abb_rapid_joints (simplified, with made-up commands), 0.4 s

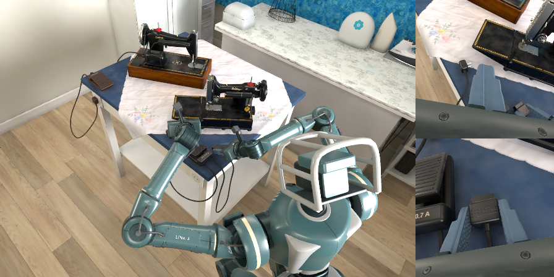R joints 109 13 -103 110 -131 64 89, 496 86 920, 72 34 -61, 42 -91 -2, 37. L joints 126 68 -87 116 -99 66 41, 503 252 1137, 85 -22 -48, -24 -97 0, 0. Torso joints 247. Base. Camera -252 507 1886, 62 -30 -73, -39 -92 5
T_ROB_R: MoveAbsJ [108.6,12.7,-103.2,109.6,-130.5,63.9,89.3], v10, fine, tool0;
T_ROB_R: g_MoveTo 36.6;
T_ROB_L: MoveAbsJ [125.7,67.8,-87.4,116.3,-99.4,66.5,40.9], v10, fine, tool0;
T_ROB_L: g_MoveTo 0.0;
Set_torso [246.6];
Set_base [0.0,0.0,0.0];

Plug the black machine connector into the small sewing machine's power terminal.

T_ROB_R: MoveAbsJ [111.2,14.0,-102.5,111.3,-128.0,64.0,88.7], v30, fine, tool0;
T_ROB_R: g_MoveTo 0.0;
T_ROB_L: MoveAbsJ [125.5,67.8,-87.5,116.7,-99.7,66.4,41.3], v10, fine, tool0;
T_ROB_L: g_MoveTo 0.3;
Set_torso [248.0];
Set_base [-0.1,0.1,0.0];
